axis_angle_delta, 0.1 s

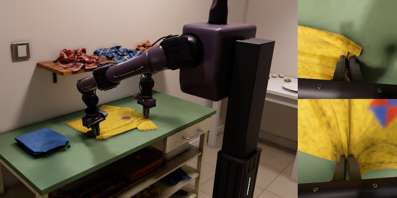R 585 -194 795, 1 0 -100, 100 0 1, 6. L 583 177 794, 0 -17 -99, 0 99 -17, 8. Base. Camera -550 1043 1492, 63 -70 -33, -73 -68 4

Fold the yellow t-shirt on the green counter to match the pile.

right position: -0.1 0.0 -0.2; rotation: 0.18 0.98 0.11 0.2; gripper: 0.7
left position: -0.1 -0.2 -0.2; rotation: -0.95 0.29 -0.11 0.3; gripper: 0.3
base: 0.0 0.0 0.0
